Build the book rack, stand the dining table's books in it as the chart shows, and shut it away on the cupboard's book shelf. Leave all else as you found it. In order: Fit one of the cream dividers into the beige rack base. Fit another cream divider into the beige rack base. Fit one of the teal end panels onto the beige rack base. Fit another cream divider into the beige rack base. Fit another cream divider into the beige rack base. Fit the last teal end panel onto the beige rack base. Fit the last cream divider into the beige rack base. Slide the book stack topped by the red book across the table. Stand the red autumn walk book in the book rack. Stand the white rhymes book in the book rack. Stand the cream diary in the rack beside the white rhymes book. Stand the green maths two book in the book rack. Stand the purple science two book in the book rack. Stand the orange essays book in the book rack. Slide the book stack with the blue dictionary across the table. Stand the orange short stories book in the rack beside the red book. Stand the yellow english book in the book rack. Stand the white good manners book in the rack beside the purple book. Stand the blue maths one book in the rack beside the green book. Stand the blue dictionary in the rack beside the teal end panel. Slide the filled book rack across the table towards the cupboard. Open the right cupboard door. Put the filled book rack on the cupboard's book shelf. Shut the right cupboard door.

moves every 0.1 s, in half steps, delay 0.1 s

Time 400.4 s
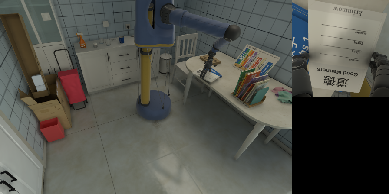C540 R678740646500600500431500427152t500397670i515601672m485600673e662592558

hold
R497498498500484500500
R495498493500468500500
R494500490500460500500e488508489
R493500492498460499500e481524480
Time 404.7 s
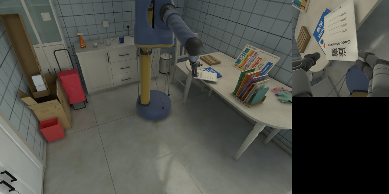C540 R644722635548577541465560428107t500429677i515560678m485557678e577600506

R463494493519510483500t500510500i500488500m500488500
R472496496514508487500t500511500i500488500m500488500
R480498498t500511500i500488500m500488500
R488498500505502496500t500510500i500488500m500488500
R495498502t500511500i500488500m500489500
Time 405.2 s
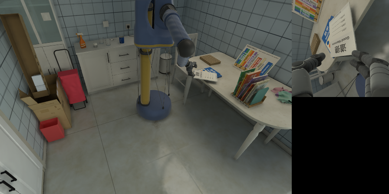C540 R636721633560565546467573440073t500445677i515542678m485539678e566602505

Rt500512500i500490500m500495500
Rt500512500i500495500m500496500
Rt500512500i500497500
Rt500512500i500498500
Rt500504499i500495499m500496499
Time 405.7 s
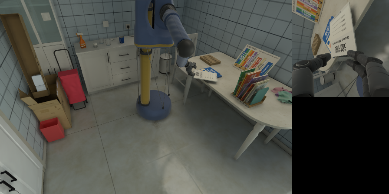C540 R636720633561563547468574442044t500462677i515529678m485528678e566602505

R495506504506506494500t500509497i500491498m500491498
R491518508515514486500t500503500i500499500m500499500
R485530510522520478500t500507499i500497499m500497499
R483532509523520476500t500499501i500505501m500505501
R483532509523522476500t500498501
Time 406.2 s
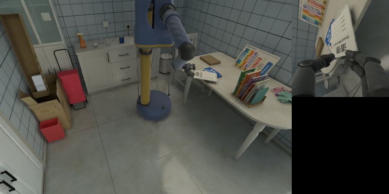C540 R635724634570554548470582451028t500473676i515524677m485523677e571611507

R485532510523522476500
R484532512524522474500
R484530512524522474500
R487528511522522478500m500501500
R494524510518520480500
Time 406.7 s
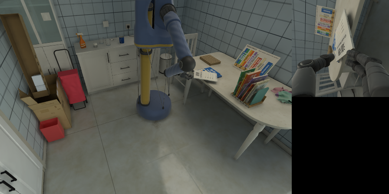C540 R632731635585531543480594472034t500471676i515527678m485527678e578640518

R499522511517518482500e470590545
R511524513517516482500e447584541
R520528514516516484500e435578542
R531526515516516484500e438572545
R540520515511512488500e446556539
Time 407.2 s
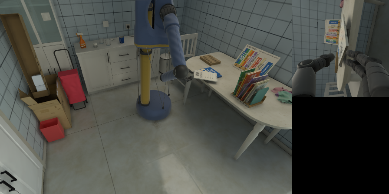C540 R634738638594508532494600493034t500471676i515528678m485528678e570663530

R550514517508508493500e457540527
R554506514e471522516
R549500514e480512507
R530496508e490502501
hold
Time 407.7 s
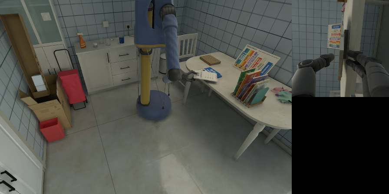C540 R647741641597499526501600500034t500471676i515528678m485528678e560673537

hold
Rt500504500i500496500m500496500
Rt500505500m500495500
Rt500505500i500495500
Rt500505500i500496500m500495500
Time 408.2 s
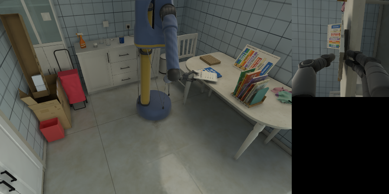C540 R648741642597500526500600500028t500474676i515525678m485525678e559673537

Rt500505500i500496500m500495500
Rt500505500i500496500m500495500
Rt500505500i500496500m500495500
Rt500505500i500496500m500495500
Rt500505500i500495500m500495500
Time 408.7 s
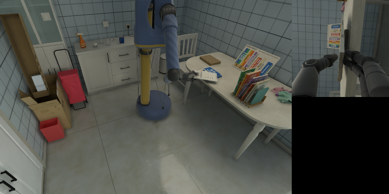C540 R648741642597500526500600500014t500482676i515519678m485518678e559673537

Rt500505500i500495500m500495500
Rt500505500i500495500m500495500
Rt500499500i500495500m500500499
Rt500504498i500497499m500496498
Rt500513494i500492496m500490496
Rt500521490i500486493m500484494
